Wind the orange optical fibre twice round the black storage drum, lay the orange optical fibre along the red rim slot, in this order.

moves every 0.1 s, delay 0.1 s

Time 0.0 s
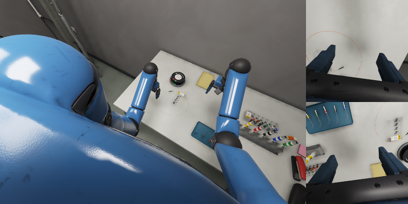C561 R589659349500600500418500558094e568626276 L495686370500600500418500558094e470649297

hold
B502501499
B506504495
B511508490
B516512486
B521515482
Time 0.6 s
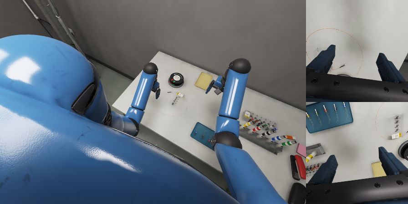C560 R589658349500600501418500558094e569626277 L495686370500600500418500558094e471649298

B525517478
B528519476
B531521474
B532522472
B532522472
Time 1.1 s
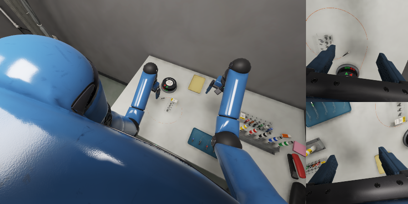C561 R589659349500600500418500558094e569626276 L495686370500600500418500558094e471649297

R500500500 L500500500 B530521474
B529519475
B526518477
B522515481
B517512485
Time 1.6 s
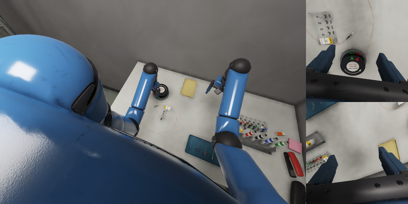C561 R588659348500600500418500558094e568625275 L495687369500600500418500558094e470649296

B513509489
B507505493
hold
hold
R485504496500498500500 L486499502500508500460
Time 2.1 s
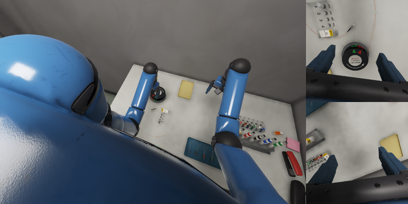C561 R588659349500600500418500558094e568626275 L495686370500600500418500558094e470649297

R471510497500497500500 L472500508500517500460
R466513499500496500500 L467501511500519500460
R464513499500496500500 L468502511500518500500
R464513498500496500500 L470502510500518500460
R464513497500495500500 L471500509501518500460
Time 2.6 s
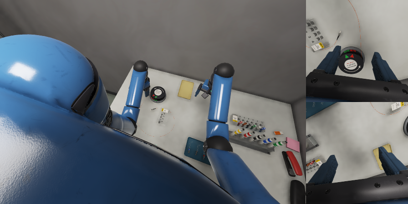C561 R571666347500600500414500552094e560631271 L479687374501600500443501582057e467649298

R464514496500495500500 L472500508501517500500
R463514496500496500500 L475500506500515501500
R461514496500496500500 L484500504500509501500
R459515497500495501500
R459515498500495501500
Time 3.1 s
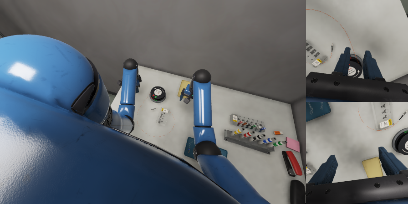C561 R549674345500600500410500544094e550634268 L468687378500600500461500592031e465648300

R458516497500495500500 L501500500500500500500
R457516496501495500500
R456516496500494500500
R455516496500494501500
R457515497500495501500
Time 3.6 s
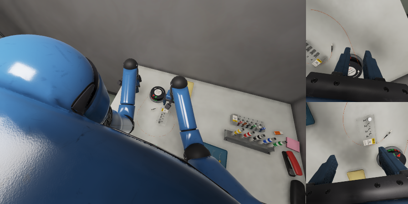C561 R524683343500600500406500534094e541635266 L468687378500600500461500592031e465648301

R473510498500497500500
hold
hold
hold
hold
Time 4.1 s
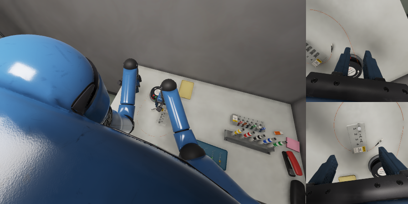C561 R518686342500600500405500531094e538635265 L468687378500600500461500592031e464648300

hold
R499501500 L499501500
R499506500e500507500 L499506500e500507500
R500514500e500515500 L500514499e500515500
R501520500e501520499 L501520499e500520499
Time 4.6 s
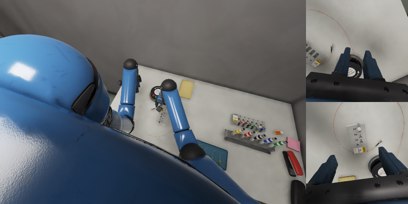C561 R518686342500600500405500531094e538635266 L468688378500600500461500592031e465649300

R501524500e501521499 L501524500e500520499
R500524500e500521499 L500524500e500520499
R500521500e500520500 L500521500e500520500
R499520500e500520500 L499520500e500520500
R500519500e500521500 L500520500e500520500
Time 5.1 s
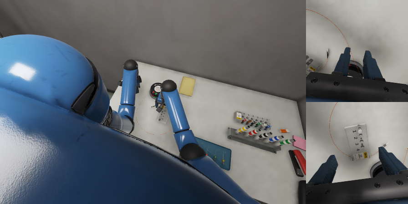C561 R518687342500600500405500531094e538635265 L468689378500600500461500592031e465649300

R500519500e500521499 L500520500e500520500
R500519500e500520499 L500519500e500520500
R500520500e500520499 L500519500e500520500
R500519500e500520500 L500519500e500520500
R500516500e500520500 L500516500e500520501
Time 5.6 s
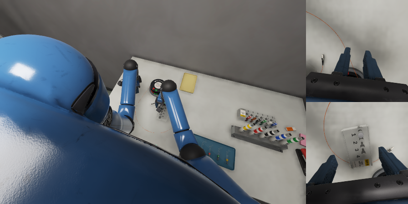C561 R518687342500600500405500531094e538635265 L468689378500600500461500592031e464649300

R500509500e500516500 L500509500e500516501
hold
hold
hold
hold
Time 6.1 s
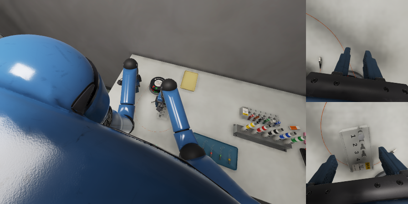C561 R518685343500600500405500531094e538634266 L468687378500600500461500592031e465648301

hold
R499511502
R499521504
R499523504500500501500
R500521502
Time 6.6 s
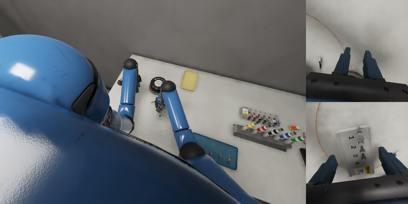C561 R517693344500600500405500531094e538634267 L468687378500600500461500592031e465648300

R500519500
R500515499
R500508499
hold
hold
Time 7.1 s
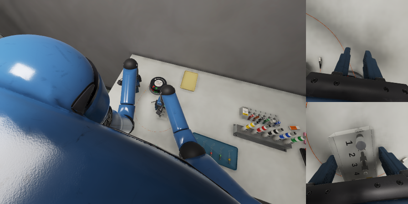C561 R517699344499600500405499531094e538634267 L468687378500600500461500592031e465648300

R500500500500500500460
R500500500500500500460
R500500500500500500460
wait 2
R500499500500500500460
R500499500500500500490
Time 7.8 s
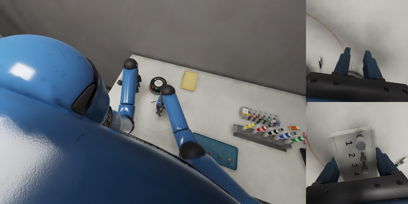C561 R517699344499600500405499531074e538634267 L468687378500600500461500592031e465648300

R500499500500500500490
R500499500500500500490
R500495500
R500489500
R500485500
R500484500
R500489500
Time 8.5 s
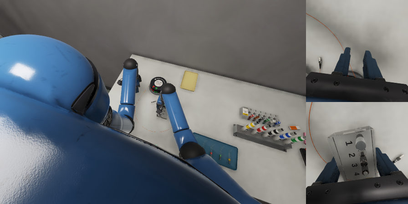C561 R517694344499600500405499531074e538634266 L468687378500600500461500592031e465648300

R500495500
hold
hold
R517496495
R535494491500501499500
R547495489
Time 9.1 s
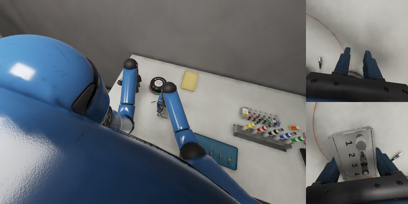C561 R523692342500600500405500532074e542636263 L468688378500600500461500592031e465648300

R552496489 L503499498
R554498489 L514499492500501500500
R554499490 L525500486500502501500
R554499491 L529500484
R555499491 L529499484500502500500
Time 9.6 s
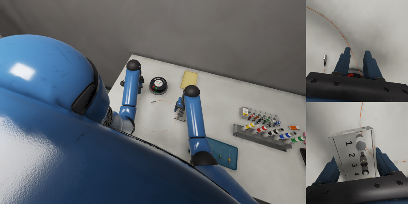C561 R552692337500600500405500532074e553641257 L476687374499600500463500593031e467649296

R554500491 L529500484
R552500492 L529500485500501499500
R550500492 L528500485500502499500
R547502491 L527500485500502500500
R538507492 L526499485
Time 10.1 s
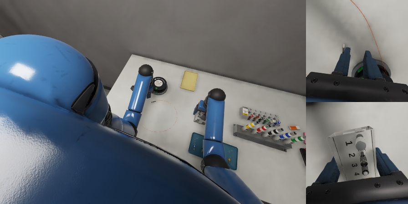C561 R581693333500600500405500532074e563641256 L492687366500600500466500594031e469650292

R527511494 L524499487500501500500
R515512496 L514500492
R506511498 L504500497500501499500
hold
hold
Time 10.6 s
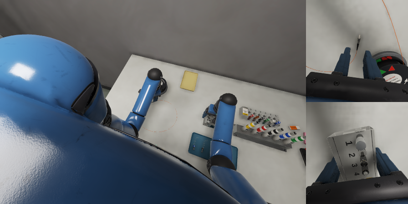C561 R592699331500600500405500532074e566640255 L501687361500600501468499595031e470650290

R499498500
L500499500
R500499500
hold
L496507499500499500500
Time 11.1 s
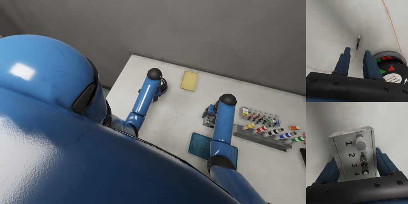C561 R592699331500600500405500532074e566640256 L501687361500600500468499595031e470650291

L491521497499498500500
L490529497499498500500
L494528498
L498520499
hold
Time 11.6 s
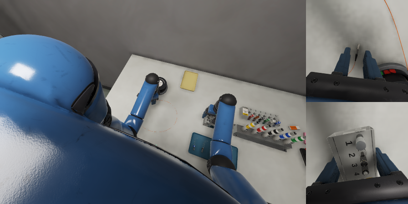C561 R592699331500600500405500532074e566640256 L497699360500600499465501594031e468651287

L500501500
L500499500500499500469
hold
hold
hold
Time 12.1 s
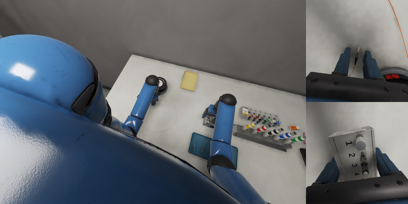C561 R592699331500600500405500532074e566640256 L497701361500600499465501594027e468651287

hold
hold
L500499499
L500495499
L500489500
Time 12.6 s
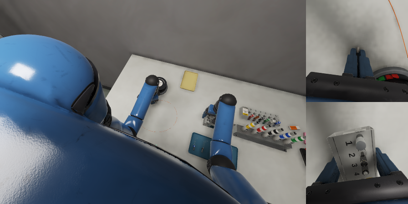C561 R592699331500600500405500532074e566640255 L497700360500600499465501594008e468651287

L500486500
L500486500
L500492500
hold
hold
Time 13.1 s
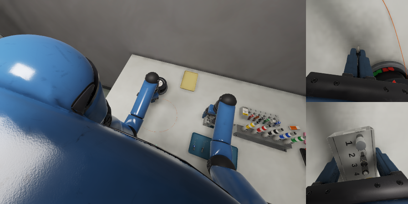C561 R592699331500600500405500532074e566640256 L497695361500600499465501594008e468651288

L513496501501500499500
L528492503501499499500
L536491507501498500500
L539492512500498500500
L542492519500497500500
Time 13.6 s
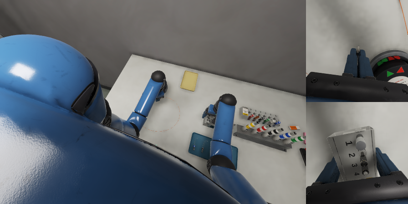C561 R592699331500600500405500532074e566640256 L510692363500600501463499593008e474649296

L543493525500497499500
L542495533500497499500
L538498539501497499500
L529499546502496499500
L518499552502496498500
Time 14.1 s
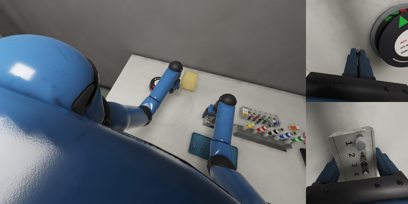C561 R592699331500600500405500532074e566640255 L532690381500600500457500590008e490638317

L504499555502497498500
L491499555502497499500
L478499552502496499500
L467498547502493499500
L457499537502489499500
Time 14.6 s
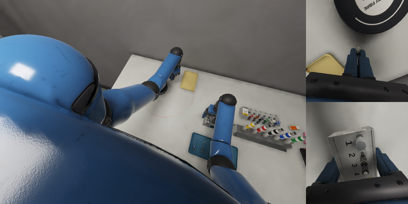C561 R592699331500600500405500532074e566640255 L529690410502600503450499587008e492620339

L450499527501485500500
L447500515500480500500
L447500504500476500500
L451501492499473500500
L457501484499471500500
